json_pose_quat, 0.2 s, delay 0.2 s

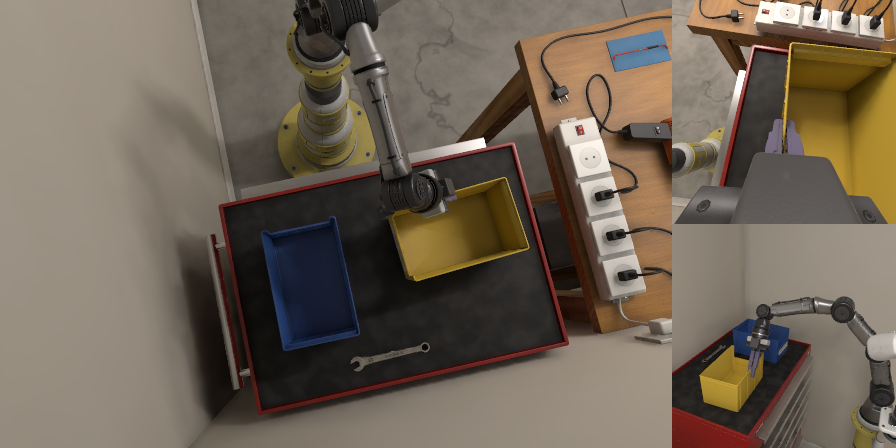R 469 173 99, -3 54 -84, 100 6 0, 4. Camera 591 -92 1042, -12 3 -99, 21 98 0
{"arm": {"position": [0.469, 0.173, 0.099], "rotation": [0.204, -0.659, -0.698, -0.193], "gripper": 0.004}}

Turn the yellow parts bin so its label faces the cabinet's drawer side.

{"arm": {"position": [0.470, 0.173, 0.103], "gripper": 0.000}}
